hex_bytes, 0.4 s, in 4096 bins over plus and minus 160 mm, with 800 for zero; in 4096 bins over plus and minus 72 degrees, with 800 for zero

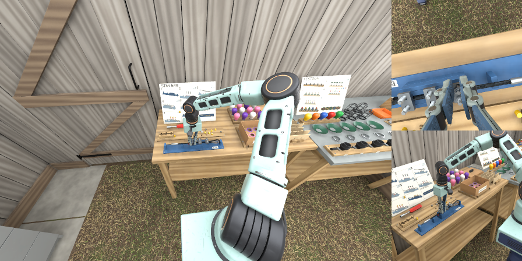R -20 643 510, 0 100 1, -99 0 -17, 12. Base. Camera 724, 0 73 69, 100 0 0

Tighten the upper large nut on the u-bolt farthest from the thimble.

7E18478038017FED28EFD800800800
